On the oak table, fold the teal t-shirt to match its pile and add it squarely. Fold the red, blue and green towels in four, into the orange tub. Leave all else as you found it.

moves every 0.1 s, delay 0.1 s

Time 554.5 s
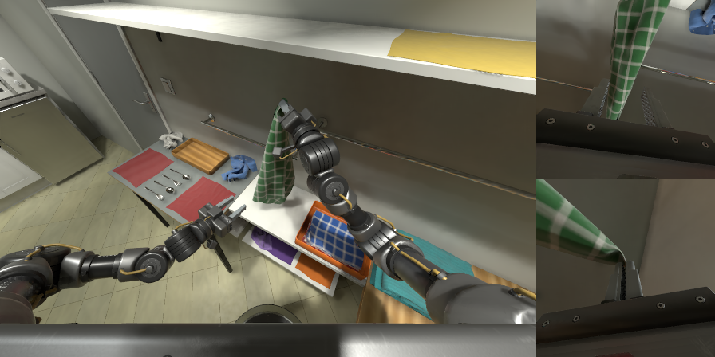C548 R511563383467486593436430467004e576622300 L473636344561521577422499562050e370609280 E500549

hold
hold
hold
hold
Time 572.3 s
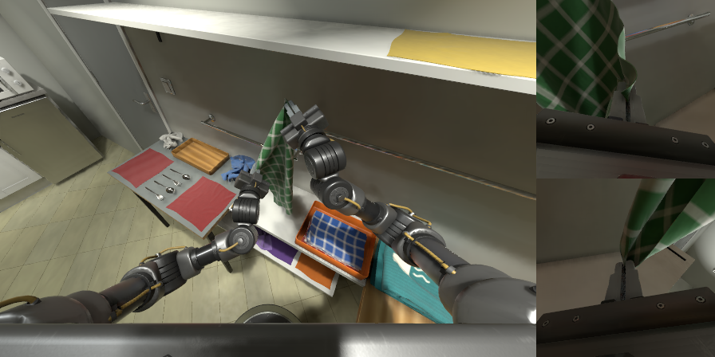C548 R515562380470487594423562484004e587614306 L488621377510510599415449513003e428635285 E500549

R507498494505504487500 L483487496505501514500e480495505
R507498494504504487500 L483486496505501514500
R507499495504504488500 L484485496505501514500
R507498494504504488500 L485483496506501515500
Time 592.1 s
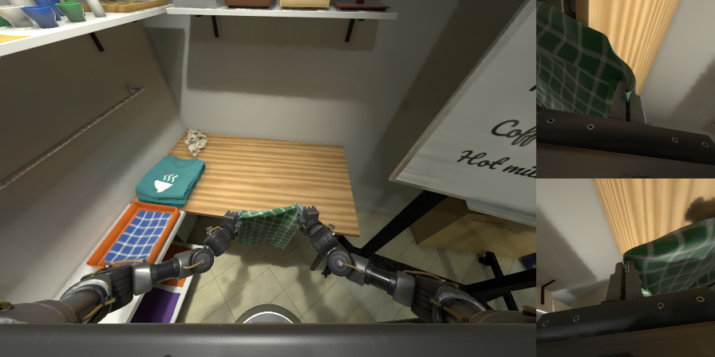C548 R534672362476537590494592460004e604633267 L467688364526546585506411546003e397632276 E500549

hold
hold
hold
R502500506499500500500 L501500505
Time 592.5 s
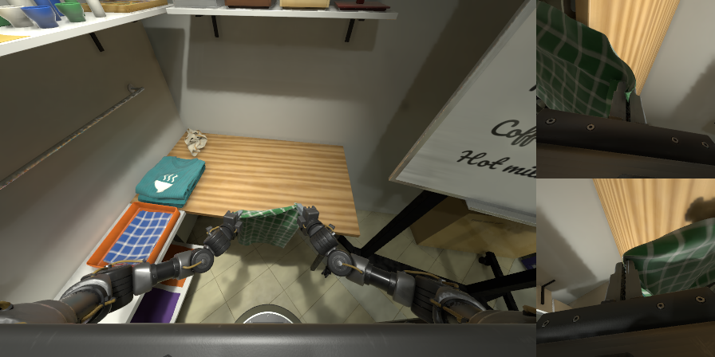C548 R534672362476537590494592460004e604633267 L467688364526546585506411546003e397632276 E500549

R503500512 L503500511499500501500
R506499520 L505499519
R507500524499500500500 L506499523
R507500527 L506498526499500500500e510494519
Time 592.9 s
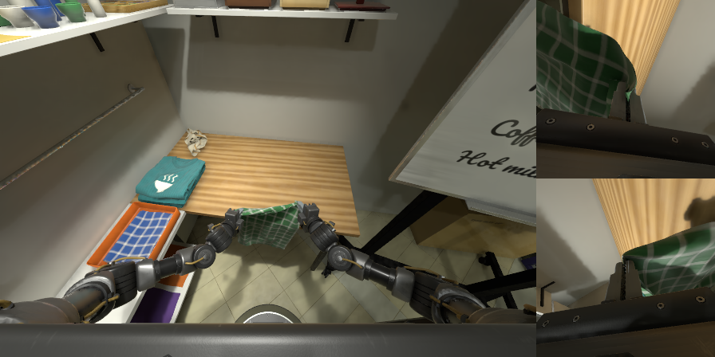C548 R535671367475538589494591460004e604632270 L468688368526547584507412547003e400631278 E500549

R507500526499500500500 L506497525
R508499527499500500500 L506496525498500500500
R508499526498500500500 L507496525
R508500526e498491519 L507496525
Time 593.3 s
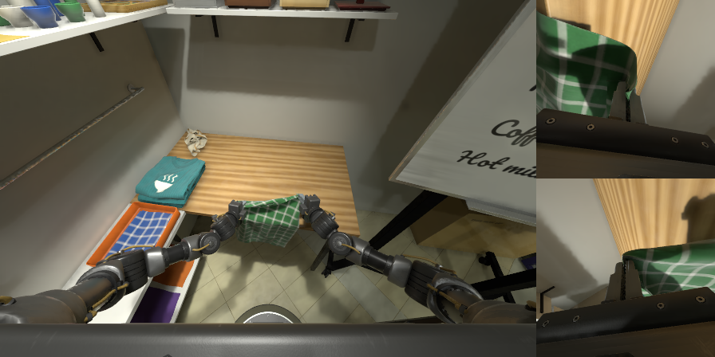C548 R538671378475539589494591459004e603629276 L471687378526548584507412548003e404629285 E500549

R508499527 L506495526499500500500
R508499527499500500500 L506495525
R507498526 L506494525
R507498526 L506494525
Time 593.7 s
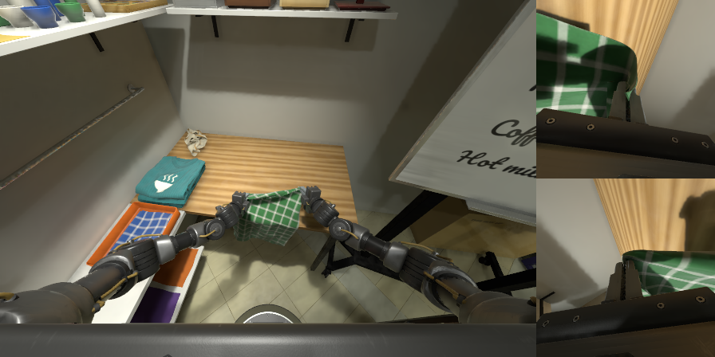C548 R541671388475540588494590457004e601626283 L474685388526549583507413549003e410627292 E500549

R507497526499500500500 L506492525
R508496526 L506491525
R509494526 L506491525
R508494525499500500500 L506490525
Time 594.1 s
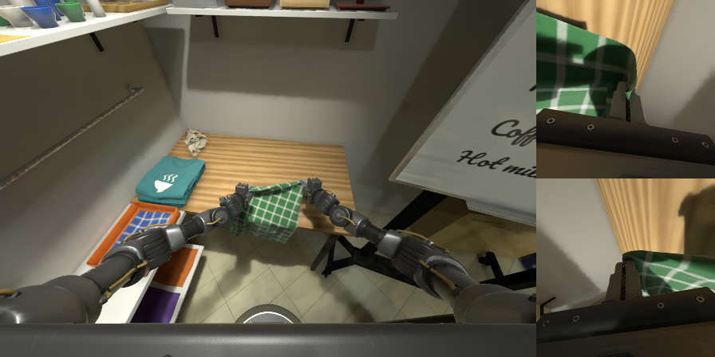C548 R544670399475541588493590456004e599623290 L477682399526549583507413549003e417624298 E500549

R507494524 L506490524
R506494520 L505491519
R505496514 L502493514
R502498507 L501496506
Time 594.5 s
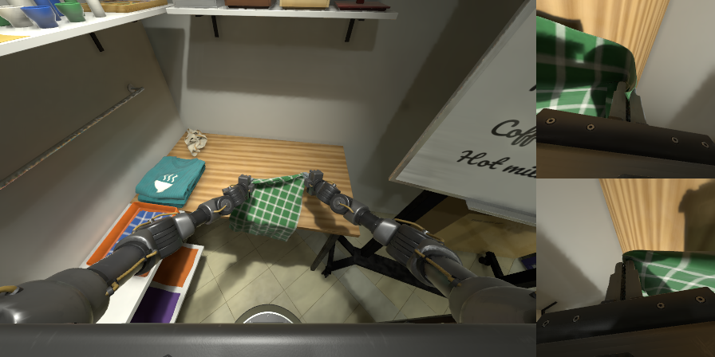C548 R546668409475542587493589456004e595620296 L479678408526549583507413549003e424620304 E500549

hold
hold
hold
hold
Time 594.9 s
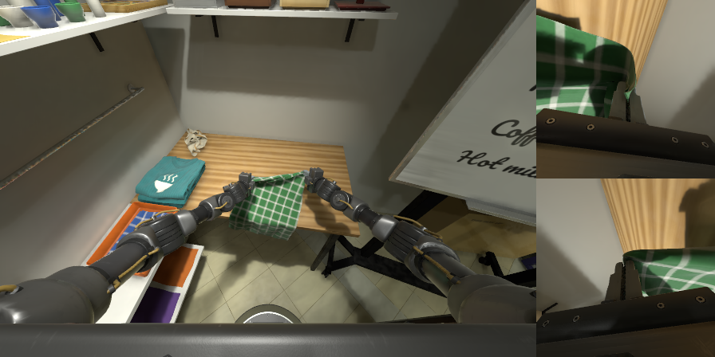C548 R547668411475542587493589455004e595619297 L479677410526549583507413549003e425619305 E500549

hold
hold
hold
hold
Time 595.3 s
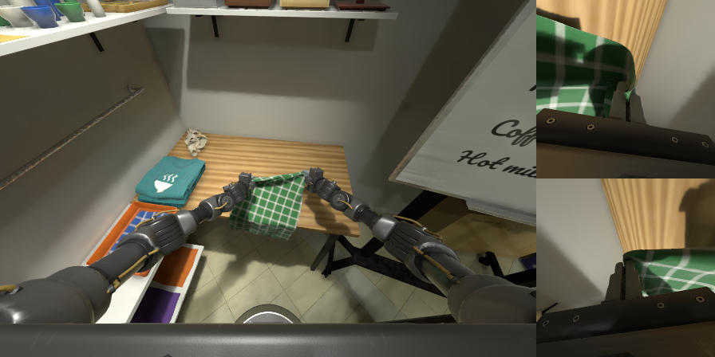C548 R547668410475542587493589455004e595619297 L479678410526549583507413549003e425619305 E500549

hold
hold
hold
hold
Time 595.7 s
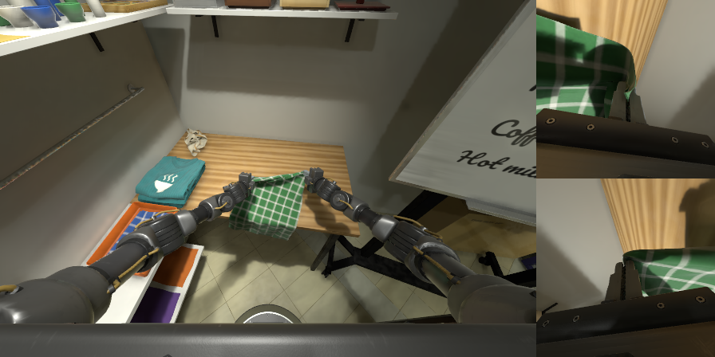C548 R547668410475542587493589455004e595619297 L479678410526549583507413549003e425619305 E500549

hold
R501496502 L501498501
R502493505501501500500 L502497502
R503489508502501500500 L503495504
R503488510503500499500 L504494504
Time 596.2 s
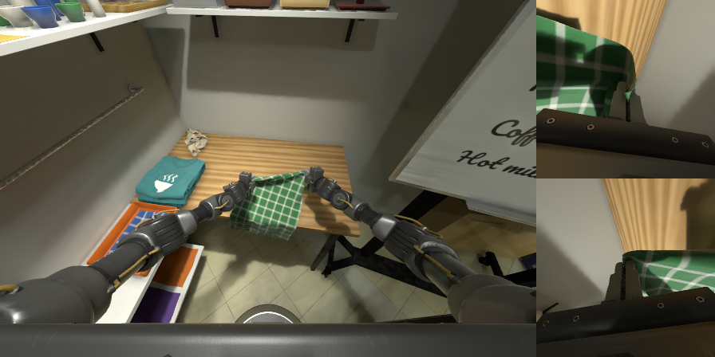C548 R547666411475541588493589456004e595618298 L480677410526549583507413549003e425619306 E500549

R503485511503500499500 L505493504
R503485511503500499500 L505493504501501500500
R503484511503500500500 L504492504
R503485511503500500500 L504492504501500500500
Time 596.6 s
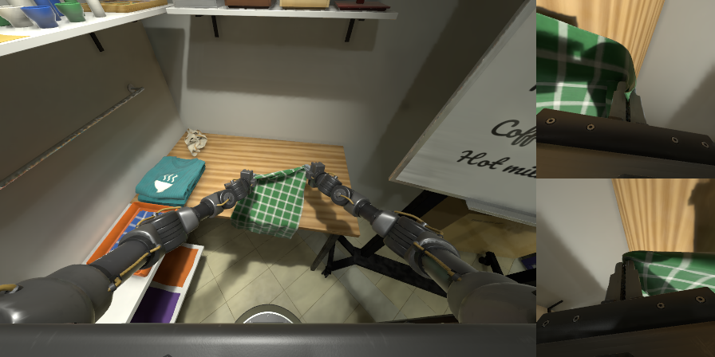C548 R548661415476538589494591459004e595617300 L482674412526549583507413549003e426618307 E500549

R502488509503500500500 L504494504
R502492506 L502496503
R502495503
L500499500
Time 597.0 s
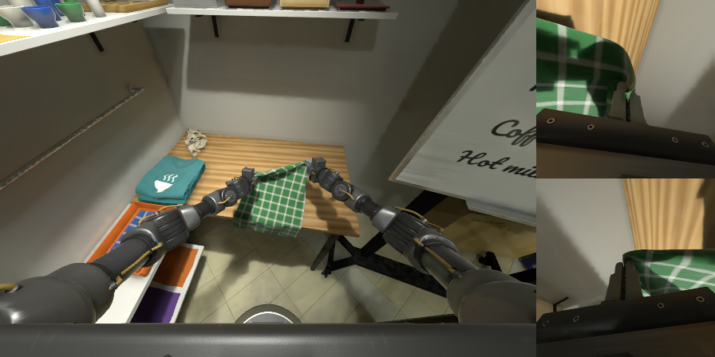C548 R549656419475535590494593463004e594615302 L483672414526548584507412548003e428617308 E500549

hold
hold
hold
hold
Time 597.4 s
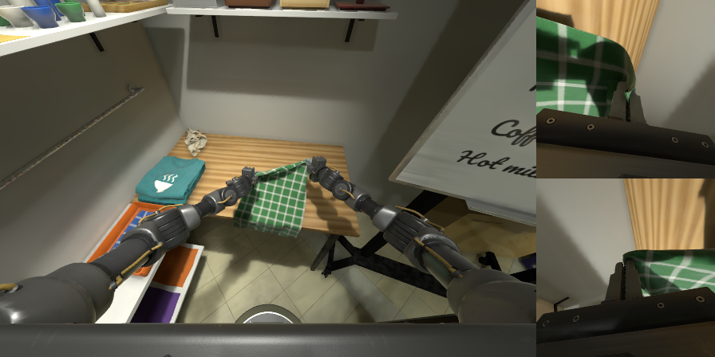C548 R549656419475535590494593463004e595615302 L483672414526548584507412548003e428616308 E500549

hold
hold
R500500500
hold
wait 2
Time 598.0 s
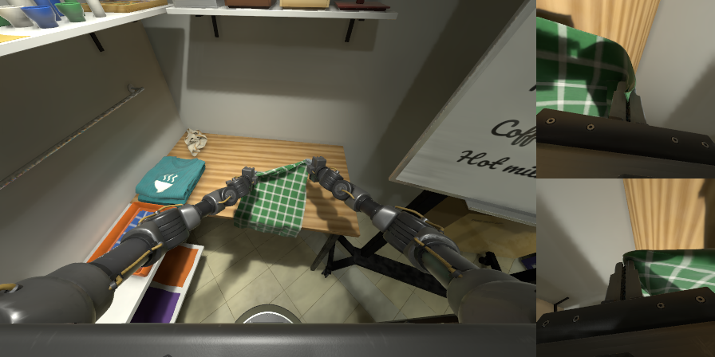C548 R549656419475535590494593463004e594615302 L483672414526548584507412548003e428617308 E500549

R501497502501500499500 L500498500
R501494504 L501497501501500500500
R501492505502501500500 L501496502
R501490506503501500500 L502495502501500500500
R501489507 L503494502501500500500
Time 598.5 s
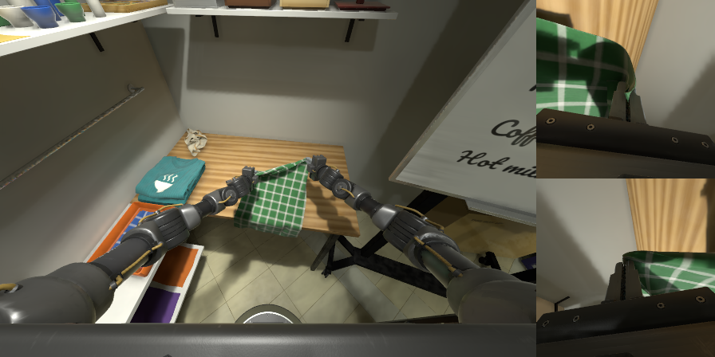C548 R549654421476534591494593464004e594614303 L484671414526547584507412547003e428616308 E500549

R500488508503500499500 L503494502
R500488508 L502494502501500500500
R501489508502500500500 L502494502
R501490506502500500500 L502496502501500500500
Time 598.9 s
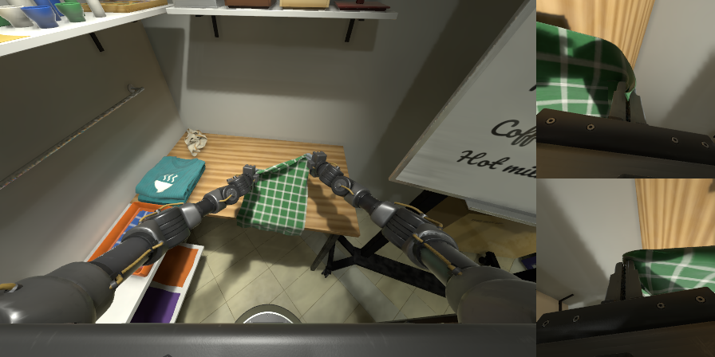C548 R549650424476531592495594467004e593613304 L485669415526546585507411546003e428616309 E500549

R501494504 L501497502
hold
R500498501
R500499500
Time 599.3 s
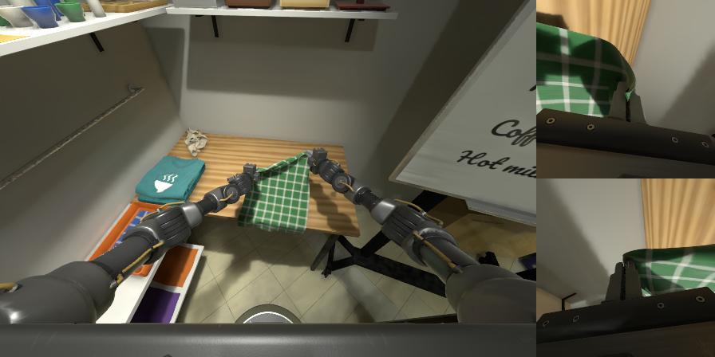C548 R550647426476529593495595469004e593611306 L485667416526545585507411545003e429615309 E500549

hold
L500500499
hold
hold
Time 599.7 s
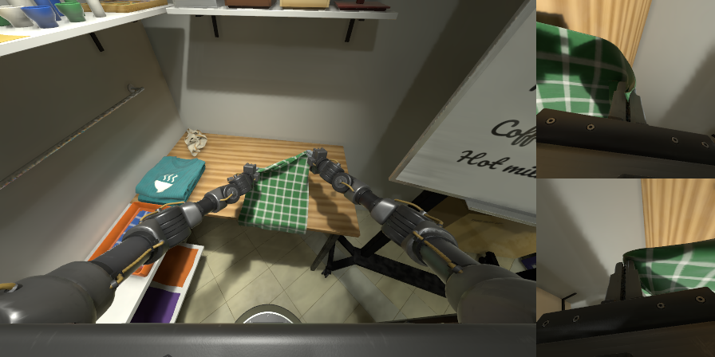C548 R550647426476529593495595469004e593611306 L485667416526545585507411545003e429615309 E500549

hold
hold
hold
hold
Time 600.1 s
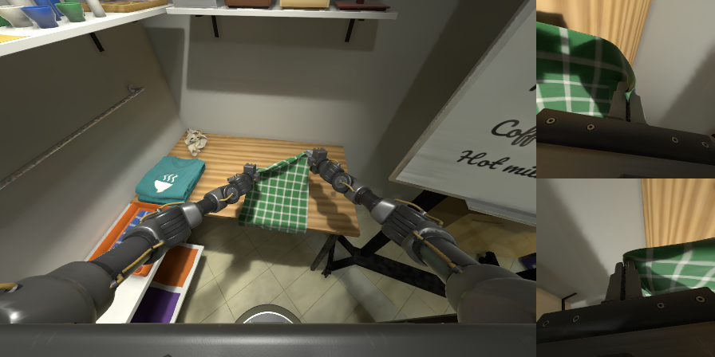C548 R550647426476529593495595469004e593611306 L485667416526545585507411545003e429615309 E500549

hold
hold
R500498501501500500500 L500498501
R500495502 L500497502501500500500
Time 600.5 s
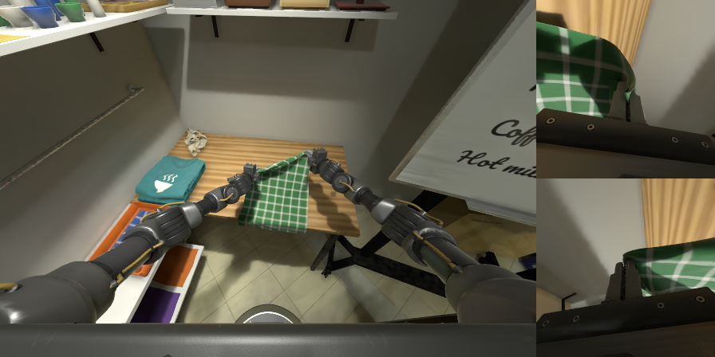C548 R550647426476529593495595469004e593611306 L485667416526545585507411545003e429615309 E500549

R500493503502501499500 L500495503
R501491504 L501495504
R500491504502500500500 L501494505501501499500
R501490505502500500500 L501494504
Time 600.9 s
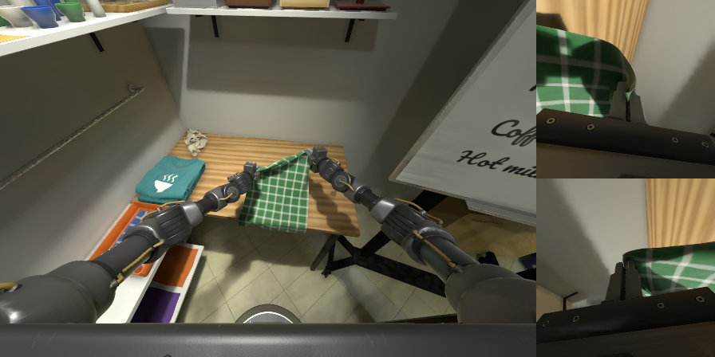C548 R550645427476528593496595471004e593611306 L486666417526544586507411544003e430615310 E500549

R501493504 L500496503501500500500
R500494503 L500497502
R500497501
R500498500501500500500
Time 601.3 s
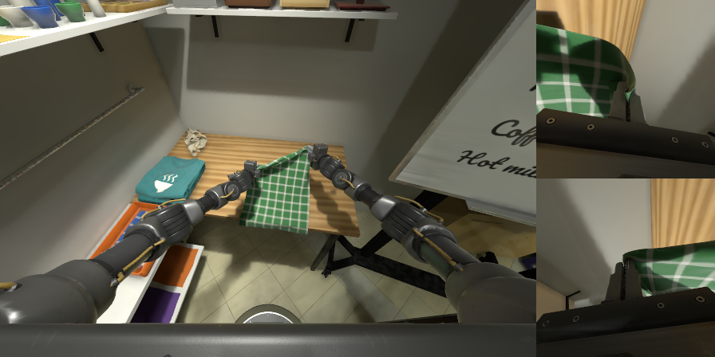C548 R550642428476526594496596472004e593610307 L486664418527543586506410543003e430614311 E500549

hold
hold
R501500500
hold
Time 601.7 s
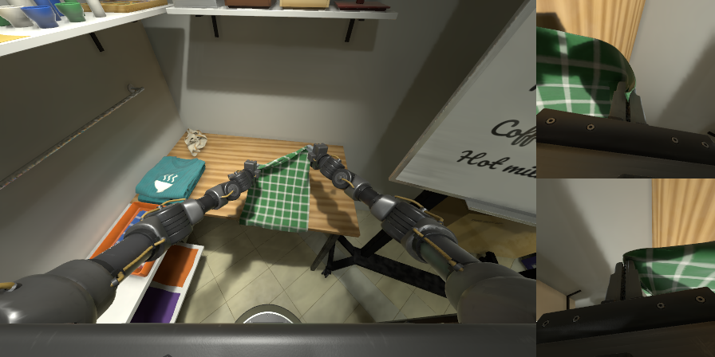C548 R550641428476525594496596473004e593610307 L486664419527543586506410543003e430614311 E500549

hold
hold
hold
hold
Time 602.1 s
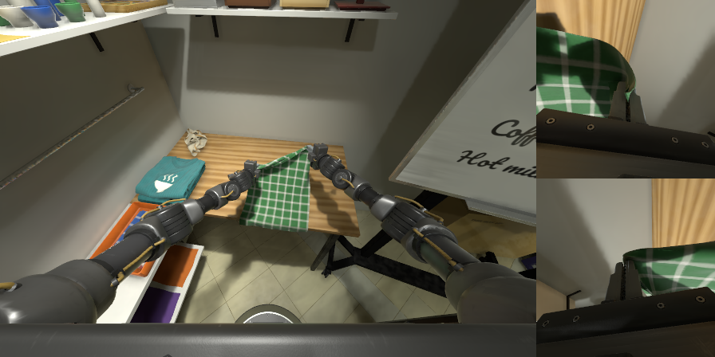C548 R550641428476525594496596473004e593610307 L486664419527543586506410543003e430614311 E500549

hold
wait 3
R500497501 L500498501
R501495503 L501497502
R501496504 L501498503499500500500
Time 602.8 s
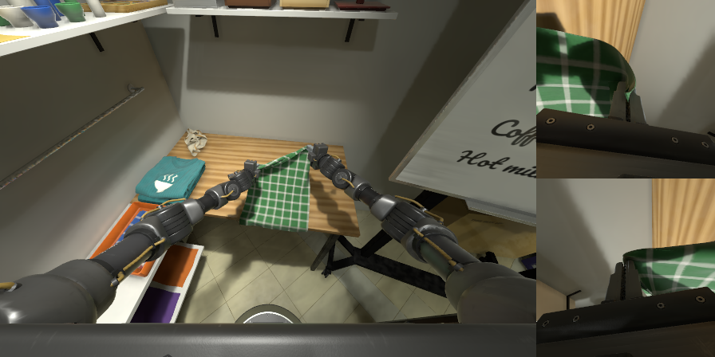C548 R550641429476525594496596473004e593610307 L486664419527543586506410543003e430614311 E500549

R501501502498500500500 L501501502498500500500
R500514498496500500500 L498508501498500500500
R501528494494501501500 L495515500497500500500
R500537491493501501500 L493520498497500501500
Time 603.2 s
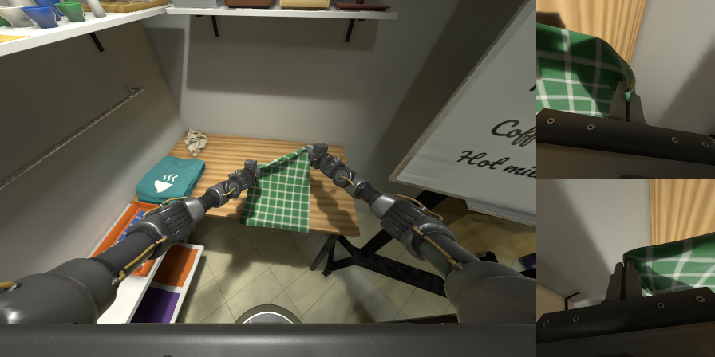C548 R550644429476529593495595469004e592609308 L486665420527545585506411545003e432613312 E500549

R500537491494500501500 L493520498497500501500
R500537490494500500500 L494521497497500501500
R500537489494500500500 L496520496497500500500
R501536488494500501500 L497521494497500500500
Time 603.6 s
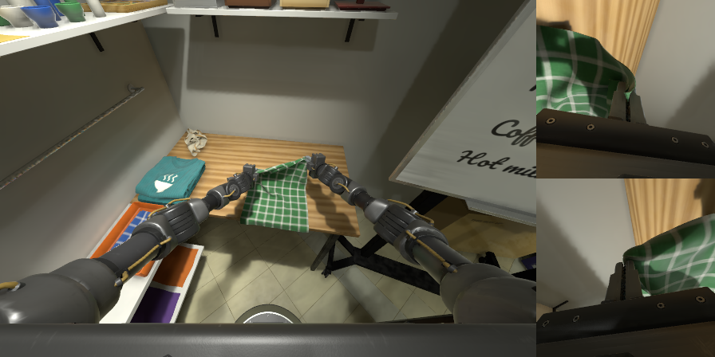C548 R550659425475536590494592461004e588612307 L484674419526549583507413549003e436613311 E500549

R500535486494500501500 L496521492497500501500
R499535485494501501500 L496521490497500501500
R499535484494501500500 L496521489497500500500
R499534484493500500500 L496521489497500500500
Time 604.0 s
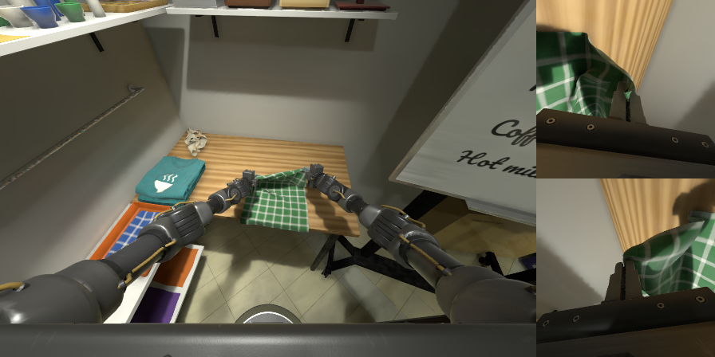C548 R550673420475543587492588454004e584616305 L482682416526552581508415552003e439614310 E500549

R499534482493500501500 L496521488497500500500
R499531482495500501500 L496519487497500501500
R499529481495500501500 L496518486497500501500
R498525481496500500500 L496517486
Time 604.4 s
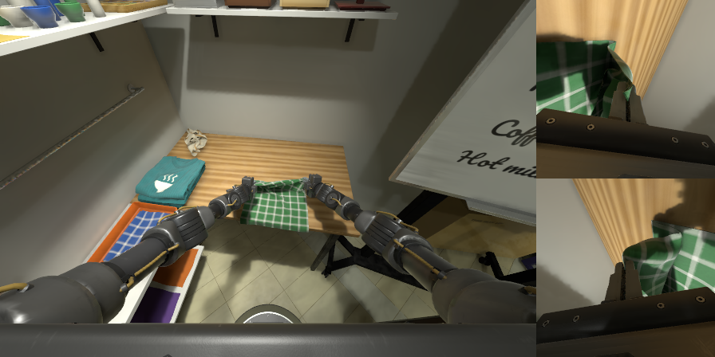C548 R549687413474550583492584447004e581619303 L481690411526556579508417555003e442616308 E500549

R498524480496500500500 L497516485498500500500
R499519483497500500500 L498512487498500500500
R500514487497501500500 L498508490
R500506494
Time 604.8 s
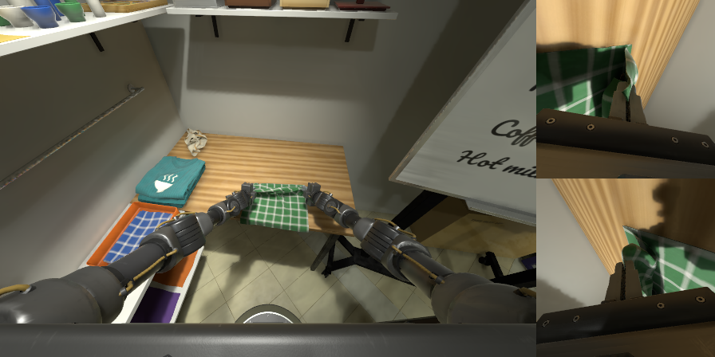C548 R548695406474554580491581443004e580622300 L480696406525558578508419558003e440620305 E500549

L499502498
R500500500
hold
hold
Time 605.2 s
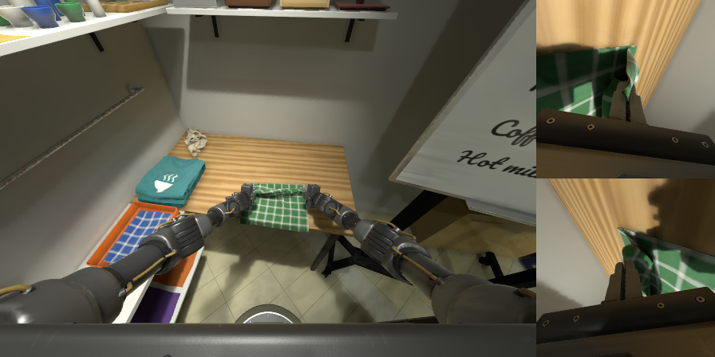C548 R548696405474555580491581442004e580623299 L480697405525558578508419558003e439620304 E500549

hold
R500500500500499500504 L499500500500500500510
L499500500500500500504
R501500500500500500507 L499499500499500500508
R500499499
R499499499500500500507 L501498499500500500506
